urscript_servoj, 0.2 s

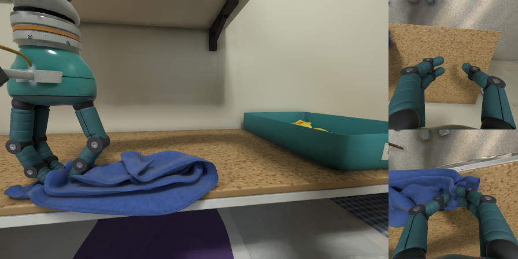R joints 134 25 -88 94 102 -77 13, 413 120 800, 0 2 -100, 13 99 2, 8, tips 0 -13 144, 12 11 146, -12 15 146. L joints 113 105 -67 111 108 -97 -54, 446 385 915, -1 0 -100, 0 100 0, 34, tips 0 26 145, 12 -25 146, -12 -25 147. Torso joints 321. Base. Camera 179 -14 897, 97 -14 -19, -15 -99 0
servoj([2.3372, 0.4324, -1.5425, 1.6342, 1.7806, -1.3359, 0.2254]) # right
rq_move(238) # right
set_thumb([0.000, -0.013, 0.144]) # right
set_index([0.012, 0.011, 0.146]) # right
set_middle([-0.012, 0.015, 0.146]) # right
servoj([1.9808, 1.8249, -1.1664, 1.9356, 1.8895, -1.6965, -0.9453]) # left
rq_move(186) # left
set_thumb([0.000, 0.026, 0.145]) # left
set_index([0.012, -0.025, 0.146]) # left
set_middle([-0.012, -0.025, 0.147]) # left
set_torso([0.321])
set_base([0.000, 0.000, 0.0000])

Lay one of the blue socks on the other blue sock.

servoj([2.3385, 0.4339, -1.5410, 1.6349, 1.7840, -1.3406, 0.2243]) # right
rq_move(255) # right
set_thumb([0.000, -0.007, 0.142]) # right
set_index([0.012, 0.006, 0.144]) # right
set_middle([-0.012, 0.009, 0.144]) # right
set_middle([-0.012, -0.025, 0.146]) # left
set_base([0.000, 0.000, 0.0001])
